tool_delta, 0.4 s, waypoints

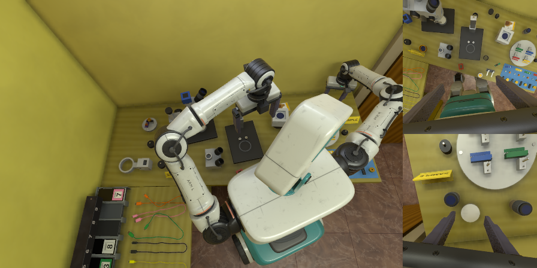R 549 1182 765, 0 100 0, -96 0 27, 72. L 77 758 426, 0 100 0, 92 0 40, 128. Base. Camera 1240, -14 88 45, 99 16 0

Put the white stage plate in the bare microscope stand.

R500502541500499500500 L500500500 B500500500
